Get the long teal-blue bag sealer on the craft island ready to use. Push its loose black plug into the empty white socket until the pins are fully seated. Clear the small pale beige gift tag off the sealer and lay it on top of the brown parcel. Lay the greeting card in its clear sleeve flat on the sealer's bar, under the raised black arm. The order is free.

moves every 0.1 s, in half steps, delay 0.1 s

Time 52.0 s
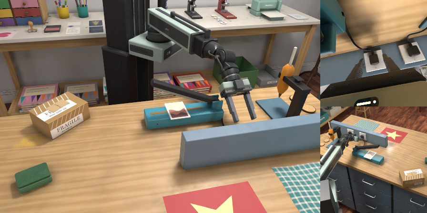C535 R583649441521557421597500526060e557611516

R500494500e502492500
R500480500e502480500
R500462500e502464500
R500450500e500456502
R500444500e499454504
R500444500e499456504
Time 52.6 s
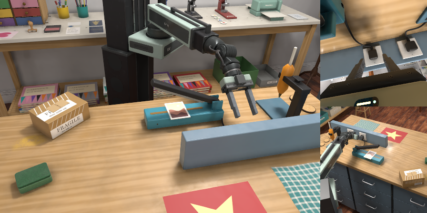C535 R583642441521557421597500526060e557604516

R500448500e500456502
R500460500e503456497
R500478500e503472495
hold
hold
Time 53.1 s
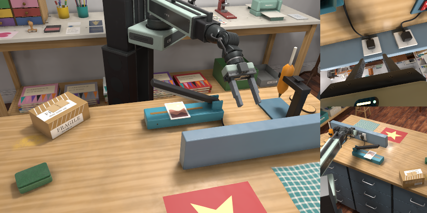C535 R583631441521558421597500526060e557593516

hold
hold
hold
hold
hold
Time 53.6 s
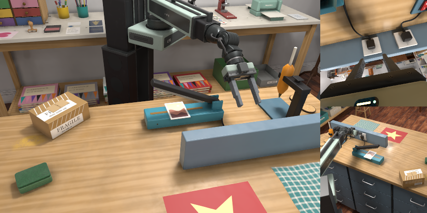C535 R583632441521558421597500526060e557593516

hold
hold
hold
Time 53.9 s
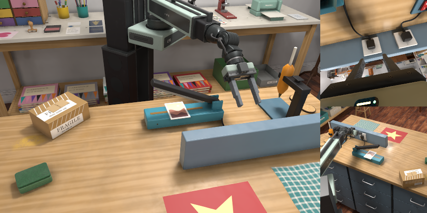C535 R583632441521558421597500526060e557593516

hold
hold
hold
hold
hold
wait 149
done
